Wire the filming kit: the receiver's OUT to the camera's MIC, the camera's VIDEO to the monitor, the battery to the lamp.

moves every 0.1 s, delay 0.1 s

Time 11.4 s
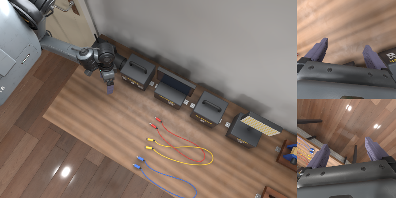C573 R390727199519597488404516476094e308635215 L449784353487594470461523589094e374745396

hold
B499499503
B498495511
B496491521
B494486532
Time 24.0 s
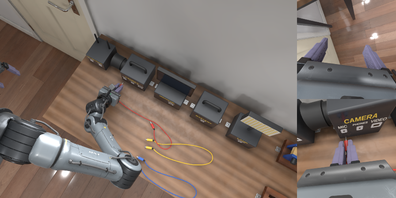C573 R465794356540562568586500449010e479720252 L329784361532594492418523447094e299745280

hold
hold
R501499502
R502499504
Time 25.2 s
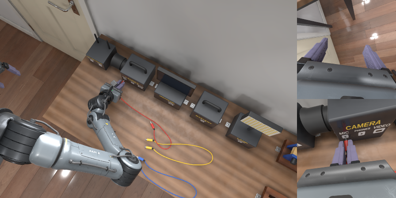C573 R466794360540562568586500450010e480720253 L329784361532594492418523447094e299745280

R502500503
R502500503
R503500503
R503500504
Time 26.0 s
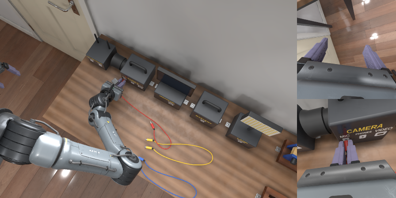C573 R467794362539562568587500450010e480720254 L329784360532595492418523447094e299745280

R503499504
R504498506
R505498508
R506497509
R506497509
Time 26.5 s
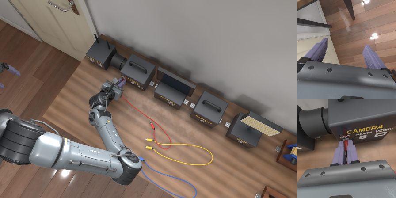C573 R468794362539563567586500450010e480720255 L329784360532595492418523447094e299745280

R507496510
R507496510
R508495512
hold
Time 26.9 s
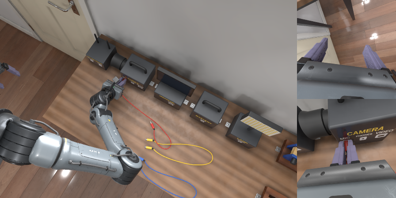C573 R468794363539563567587500450010e480719255 L329784360532595492418523447094e299745280

R508496511
R506497509
R505497507
R503498504
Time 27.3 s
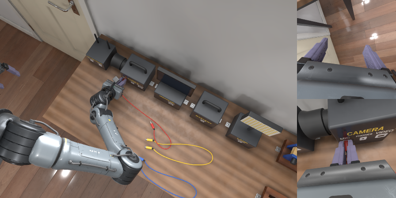C573 R468794363539563567586500450010e480720255 L329784360532595492418523447094e299745280

R502499502
hold
R502499502
hold
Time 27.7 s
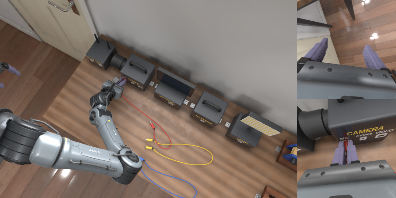C573 R468794363539562568586500450010e480720255 L329784361532595492418523447094e299745280

hold
R501499500
R500500499
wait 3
R500500499500501500515
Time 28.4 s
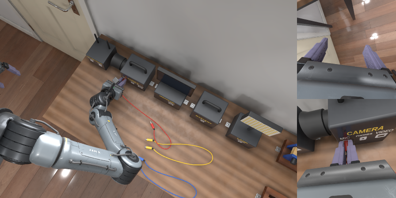C573 R468794363540562568586500450010e480720255 L329784361532594492418523447094e299745280

hold
R500500499500500500500
hold
hold
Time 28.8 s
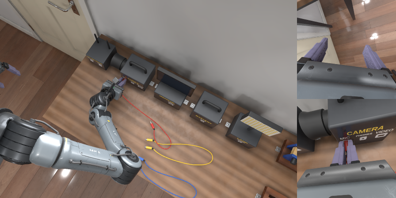C573 R468794363540562568586500449024e480720254 L329784361532594492418523447094e299745280

hold
hold
hold
R495491492
R491483483
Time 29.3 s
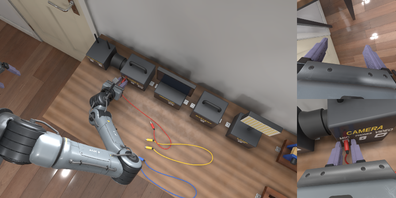C573 R467792361540562568586500449025e480719254 L329784361532594492418523447094e299745280

R495481476500497500500
R502483473500494500508
R513488470500490500500
R522494469500486500500
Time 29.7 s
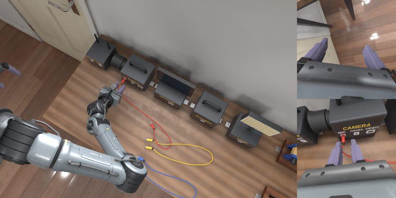C573 R468785350534562571590500457025e487705246 L329784361532594492418523447094e300745280

R527496468500484500500
R526498468500483500500
R525499469500482500500
R525500470499482500500
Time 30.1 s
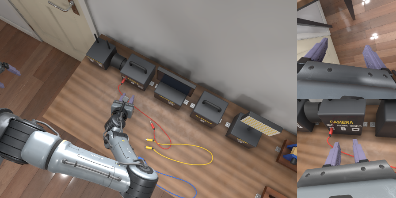C573 R479784335515562577598500482033e494681242 L329784361532594492418523447094e300745280

R524500470499482500500
R523500470500482501500
R523501470500483501500
R524502469500483500500
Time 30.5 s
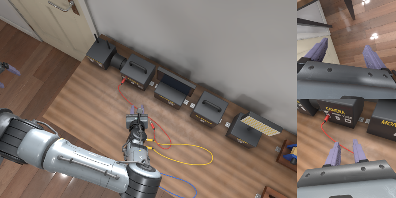C573 R490784322493562578600500509033e495669242 L329784361532594492418523447094e299745280

R526506466500482500500
R528510464500483500500
R528515464500485500500
R527519466499487500500
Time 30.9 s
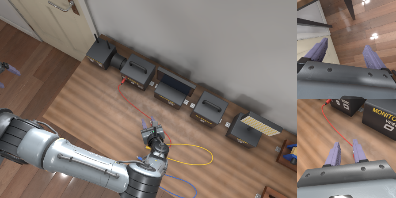C573 R502788306474562574594500534033e495672242 L329784361532594492418523447094e299745280

R522518471499491500500
R517515479500494500500
R509509488
R503503497
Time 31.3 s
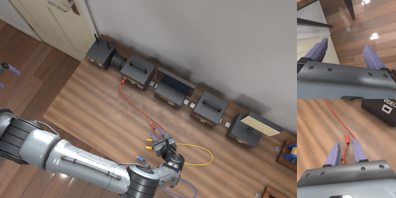C573 R509795296466563570590500543033e493681241 L329784361532594492418523447094e299745280

hold
hold
R496505509500500500490
R492510517
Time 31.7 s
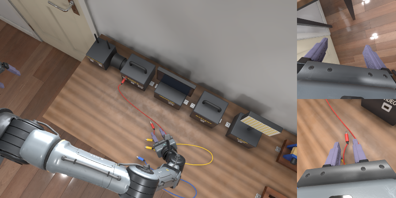C573 R509796297466563570590500543033e493681241 L329784360532594492418523447094e299745280

R490514521
R492515518
R494515512
R497513506
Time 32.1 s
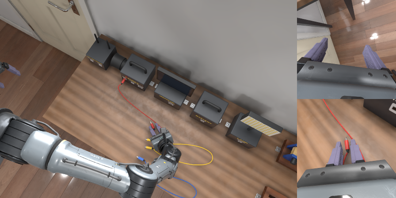C573 R505802305466563570590500543023e492687242 L329784361532595492418523447094e299745280

R499507502
hold
hold
R500501500500500500477
hold
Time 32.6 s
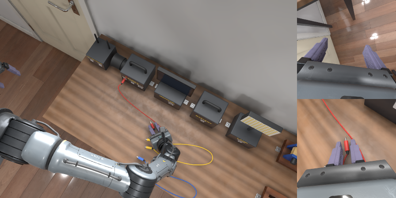C573 R505804306466563570590500543023e492689242 L329784361532594492418523447094e299745280

hold
hold
hold
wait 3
R497489502
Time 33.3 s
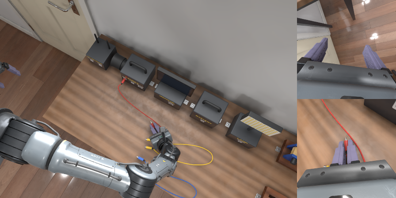C573 R505804306466562571590500543010e492689242 L329784361532594492418523447094e299745280

R493477505499501500500
R487472511500504499500
R479475517500507500500
R470479523500510501500
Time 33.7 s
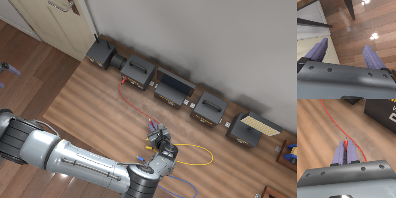C573 R501794309470563571592499539010e494676242 L330784361532594492418523447094e299745280

R467481528501512500500
R464484529501513500500
R463487530500514500500
R463490530500515500500
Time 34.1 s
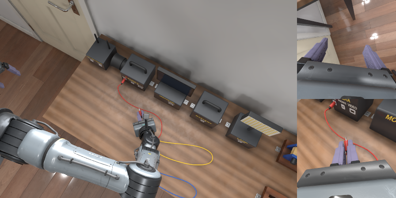C573 R486787321484563576598500521010e495671242 L329784361532594492418523447094e299745280

R464492530501516500500
R463495530501516500500
R463497530500516500500
R463499530500516500500
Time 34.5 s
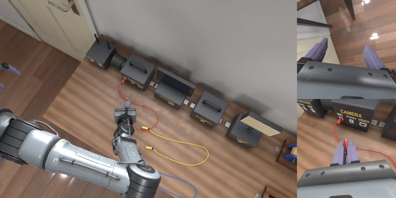C573 R470784335503562578600500497010e494683242 L329784361532595492418523447094e299745280

R463501530500516500500
R463503529500516500500e478565510
R463505528500515500500
R463507529500514500500
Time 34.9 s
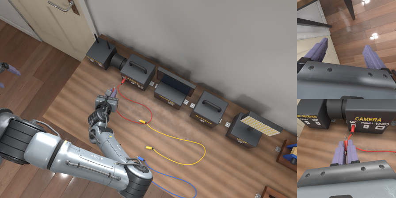C573 R453784348521562575596500473010e484710246 L329784361532595492418523447094e299745280

R462510528500513500500
R462513528500511500500
R464516528500509499500
R470516530500508499500
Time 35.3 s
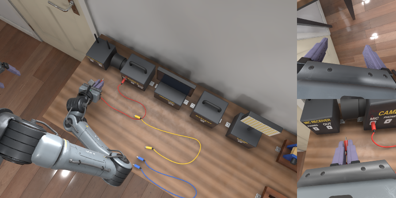C573 R437789361534563570590500456010e461738258 L329784361532595492418523447094e299745280

R478514531500506500500
R493508528500503500500
R506502522500501500500
R508500512
